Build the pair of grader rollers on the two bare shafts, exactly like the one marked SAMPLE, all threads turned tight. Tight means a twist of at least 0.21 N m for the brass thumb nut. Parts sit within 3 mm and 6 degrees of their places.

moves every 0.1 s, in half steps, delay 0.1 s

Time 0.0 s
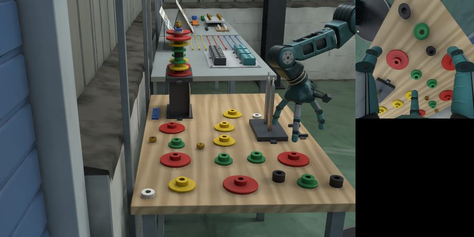C520 R592626556500600500402500481148t500416653i573542653m427542653e632543574

hold
R500500500500498500500
R500506496498492502500
R497512490497480506500
R498520484495466511500
R500524480493454513500
R503530475493442513500
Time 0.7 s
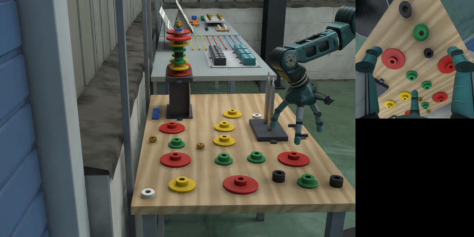C520 R592629554495600497407494463148t500416653i573542653m427542653e636547573

R505530475495432511500
R509530475497422510500
R516530478501418508500
R522526482505416506500
R525522489508418501500
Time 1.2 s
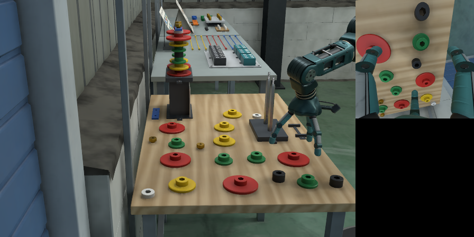C520 R594637548492599489452486413148t500416653i573542653m427542653e646555569

R526518495512424499500
R522514500514432499500
R519510504514444497500
R513506507512458497500
R509502505508472499500
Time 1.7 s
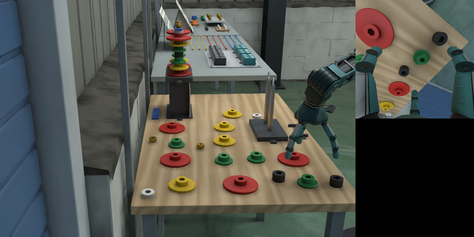C520 R600641547500600497512497401148t500416653i573542653m427542653e654561567

R504502504506486499500
hold
R500500498500500500500
hold
R500500500
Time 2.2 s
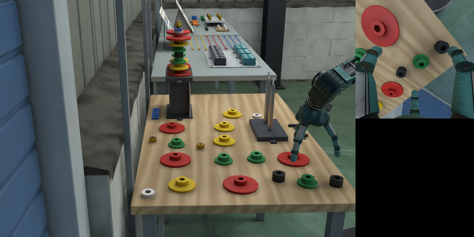C520 R601641548500600500521500402148t500416653i573542653m427542653e655562567

R500492500500494500500t500505500i495497500m505497500
R498476496500482500500t500511500i491495500m509495500
R493464487500468500500t500511500i490494500m510494500
R485460475500456500500t500509500i491495500m509495500
R478466462500448500500t500506500i491495500m509495500
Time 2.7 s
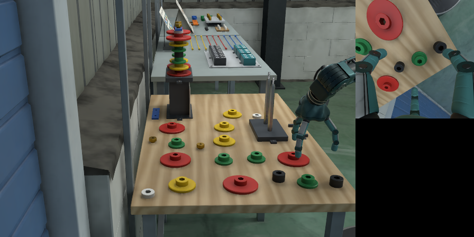C520 R600636546500600500537500407129t500427653i563536653m437536653e658564568

R475478452500446500500t500505500i491495500m509495500
R478488446500446500500t500506500i491495500m509495500
R484494443500446500500t500507500i491495500m509495500
R496500446498446500500t500508500i490494500m510494500
R509502449498446502500t500508500i490494500m510494500
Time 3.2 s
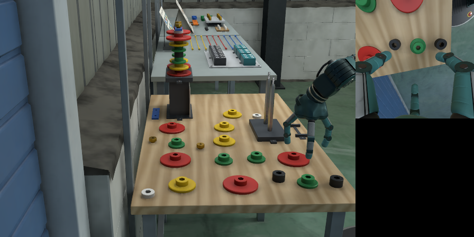C520 R595631531501600500580500441098t500438653i548528653m452528653e657561563

R524508457498446502500t500508500i490494500m510494500
R537512466498446500500t500508500i490494500m510494500
R542526477500448500500t500508500i490494500m510494500
R539540486500448500500t500508500i490494500m510494500
R529552493498448500500t500512500i495497500m505497500
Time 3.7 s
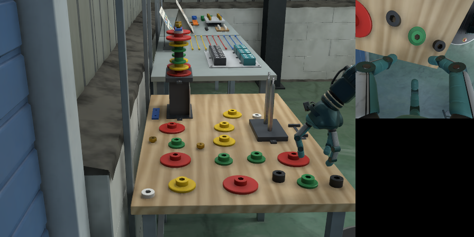C520 R603637523500600501599500486067t500451653i533519653m467519653e666567566

R518560498498448500500t500512500i496498500m504498500
R510556499498454500500t500512500
R504546500498464500500t500506498i490494497m510494497
R500528500498478500500t500502500i499500500m501500500
Rt500501500
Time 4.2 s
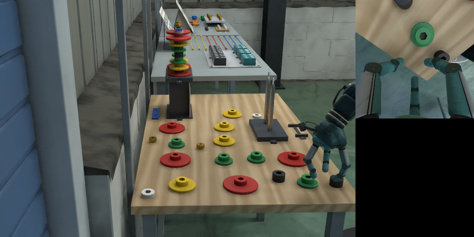C520 R606649523500600500597500523045t500465652i525515652m475515652e668569570

hold
Ri502501500m498501500
Rt500501500
B502500498
B510500493
B521500485
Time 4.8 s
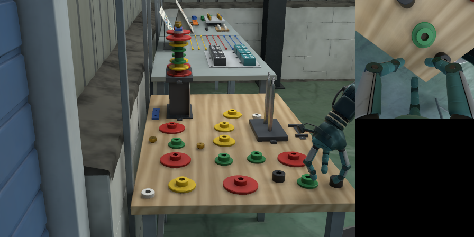C520 R606649523500600500597500523051t500466652i529517652m471517652e668569570

B532499476
R492506501 B542499468
B551498463
B557498458
B563497454
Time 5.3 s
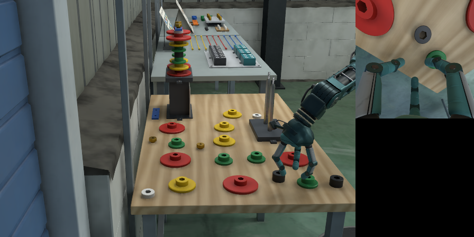C520 R577650533500600500599500512051t500466652i529517652m471517652e640570573

B566497452
B568497451
B567497451
B566497452
B562497455
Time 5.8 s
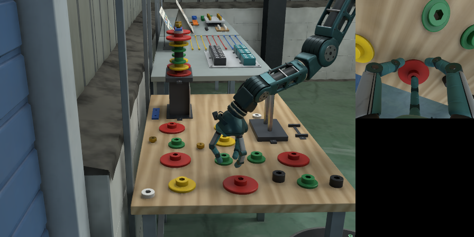C520 R531650556500600500600500494051t500466652i529517652m471517652e600569584

B556498460
B548498465
B540499471
B530499479
B519499487
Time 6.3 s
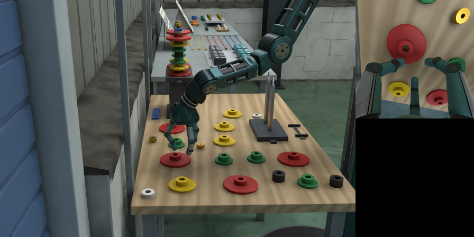C520 R500650578500600500598499481051t500466652i529517652m471517652e575569596

hold
R505496497
hold
hold
hold
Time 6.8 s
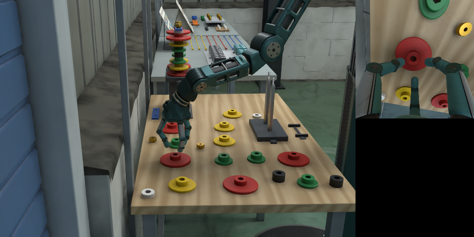C520 R498649580500600500598500480051t500466652i529517652m471517652e573569597

hold
hold
hold
hold
R496502505500490500500 B500500500
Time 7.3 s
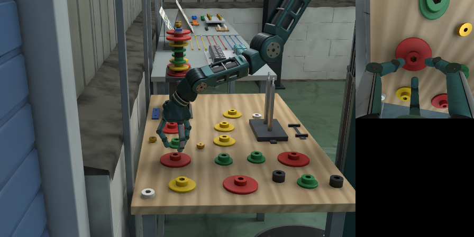C520 R497650581500600500598500480051t500466652i529517652m471517652e573570597

R487508510500478500500
R489520509500474500500
R496532505500476500500
R500536500500484500500
R502530499
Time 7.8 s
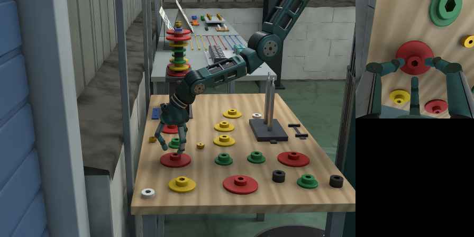C520 R496655582500600500600500498051t500466652i529517652m471517652e569567598

R500516500
hold
R500500500
hold
R500502500
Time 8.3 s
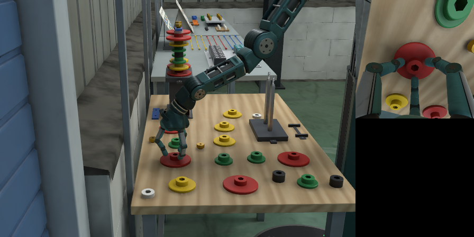C520 R496658582500600500600500499051t500466652i529517652m471517652e568566597

R500504500
R500506500
R500508500
R498508501
R500510500
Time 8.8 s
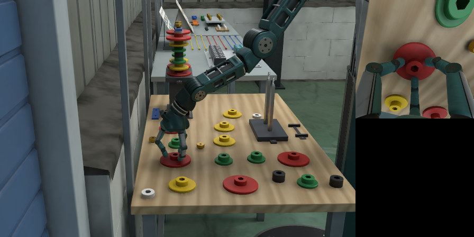C520 R496659582500600500600500499051t500466652i529517652m471517652e566565597

R500510500
R500508500
R500500500
hold
hold
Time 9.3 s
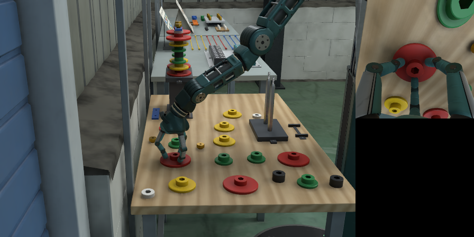C520 R496660582500600500600500499051t500467652i529517652m471517652e565564596

hold
hold
hold
R502500499
R502500499t500505500i496498500m504498500
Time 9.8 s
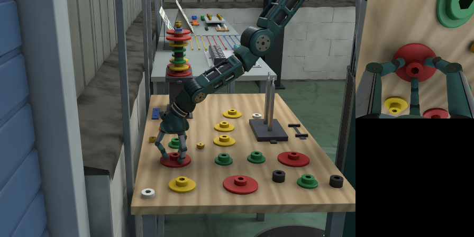C520 R496660582500600500600500499050t500467652i529517652m471517652e565564596

R503498501
Rt500505500i496498500m504498500
Rt500505500i496498500m504498500
Rt500505500i496498500m504498500
Rt500505500i496498500m504498500
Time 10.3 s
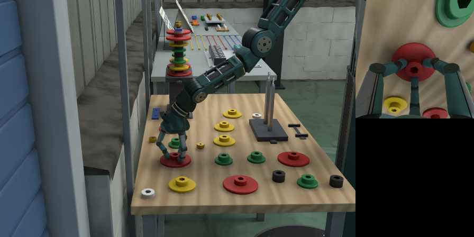C520 R496660582500600500600500499040t500472653i525514652m475514652e566565597

Rt500501500i496498500m504498500
Rt500503499i496498499m504498499
Rt500508497i490494496m510494496
R500496500t500514494i485491492m516491492
R502472503t500514494i484491492m516491492
R504446507
R518428522500504500500
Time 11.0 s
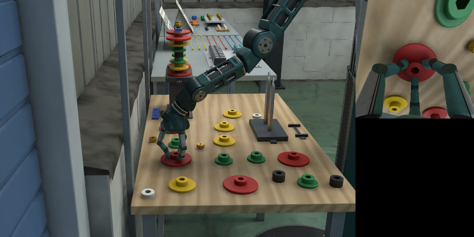C520 R496656582500600500600500499033t500476652i522513652m478513652e572569598

R530420538500508500500
R539418553500512500500
R547416565500516500500
R553418575500518500500
R558418580499520498500
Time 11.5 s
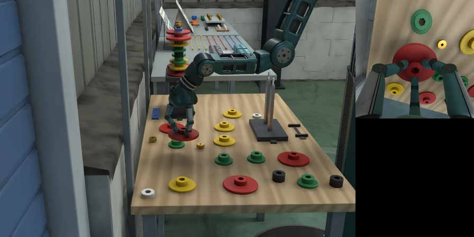C520 R506635595499600500599501489033t500476652i522513652m478513652e590577606

R560420583501522497500
R560422583501524497500
R561424585502528499500
R562424586502530499500
R562428586501530497500
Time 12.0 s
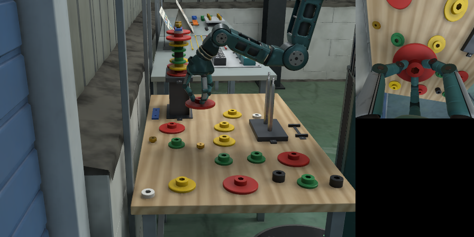C520 R522614616499600499595501468033t500476652i522513652m478513652e602580611

R564432590501534497500
R566440593501536497500
R568448597501540497500
R564460590502540499500
R551476572502532499500
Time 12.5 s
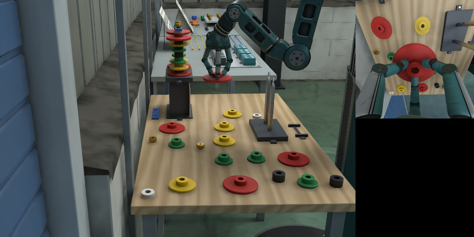C520 R538599638499600499582500443033t500476652i522513652m478513652e604580613

R535490549501522497500
R516496526501512497500
hold
hold
R498500501
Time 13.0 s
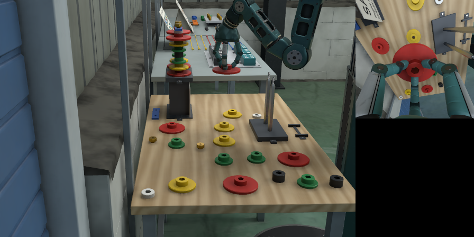C520 R546596649500600499571499429033t500476652i522513652m478513652e604580615

hold
hold
hold
R499500503
hold
hold
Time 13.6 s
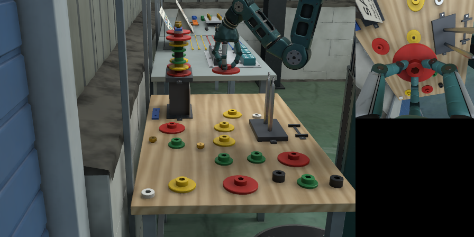C520 R546596649500600499571499429033t500476652i522513652m478513652e604580615

hold
B498500500
B489500500
R502498499 B474500500
B459500499
B448500499
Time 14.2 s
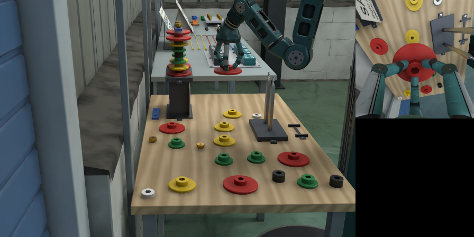C520 R549597648501600499571499430033t500476652i522513652m478513652e608580614

B442500499
R506496499501500502500 B440500499
B443500499
B450500500
B461500500
